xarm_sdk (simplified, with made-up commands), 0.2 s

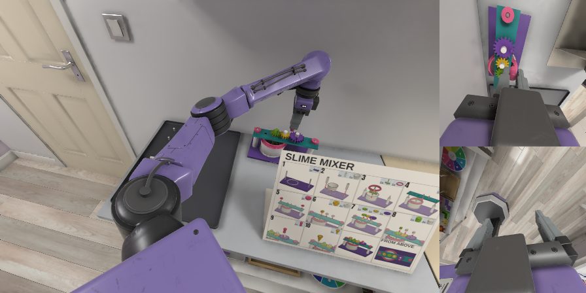R 348 -376 240, 0 0 -100, 0 -100 0, 94. L 615 386 198, -1 0 -100, -77 -64 1, 17. Base. Head 58 46. Camera 93 68 648, 37 59 -72, 85 -53 0
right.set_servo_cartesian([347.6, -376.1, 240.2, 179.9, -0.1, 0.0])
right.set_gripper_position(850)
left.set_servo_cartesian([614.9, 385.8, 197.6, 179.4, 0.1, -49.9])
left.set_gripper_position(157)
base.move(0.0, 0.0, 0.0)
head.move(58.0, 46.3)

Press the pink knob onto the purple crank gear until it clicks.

right.set_servo_cartesian([347.5, -376.0, 240.0, 180.0, 0.0, 0.0])
left.set_servo_cartesian([640.4, 369.7, 186.0, 180.2, 0.0, -49.9])
left.set_gripper_position(0)
base.move(0.0, 0.1, 0.0)
head.move(57.9, 46.3)
